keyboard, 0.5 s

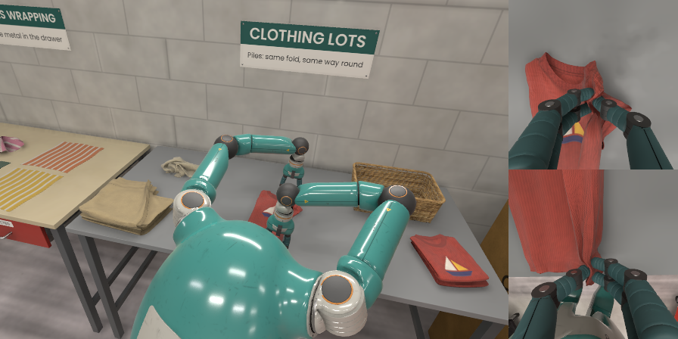R 103 766 736, -9 100 2, 97 10 -24, 0, tips 0 -12 146, 12 5 147, -12 5 147. L 185 765 1073, -8 100 4, 97 9 -24, 0, tips 0 7 145, 12 -7 147, -12 -7 147. Base. Camera 828, 2 52 85, 100 -4 0

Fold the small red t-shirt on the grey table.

R> a43 r42 w11 i3 j11 L> a43 r43 w11 i5 q1 j10
